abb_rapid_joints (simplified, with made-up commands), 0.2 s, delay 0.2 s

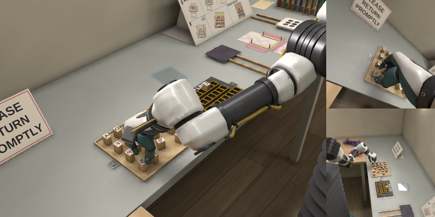R joints 35 -7 45 -43 -73 84, 576 -254 55, 0 0 -100, 34 -94 0, 14, tips 15 27 124, 15 67 125, 7 43 74, -10 40 66, -21 39 59. Torso joints 456. Base. Camera 737 274 604, -31 -74 -60, -91 41 -3
MoveAbsJ [35.0,-7.1,44.7,-43.3,-73.4,84.4], v10, fine, tool0;
g_MoveTo 13.8;
Set_thumb [15.3,26.5,124.3];
Set_index [15.4,67.2,125.4];
Set_middle [6.5,43.5,74.0];
Set_ring [-10.0,39.8,66.2];
Set_little [-21.3,39.0,59.2];
Set_torso [456.0];
Set_base [0.0,0.0,0.0];

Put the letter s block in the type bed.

MoveAbsJ [36.1,-6.8,39.2,-44.2,-70.4,88.5], v150, fine, tool0;
g_MoveTo 14.0;
Set_thumb [15.4,26.3,124.3];
Set_index [15.3,66.4,125.3];
Set_middle [5.7,43.7,74.2];
Set_ring [-10.0,39.9,66.3];
Set_little [-21.1,39.1,58.6];
Set_base [0.0,-0.2,0.0];
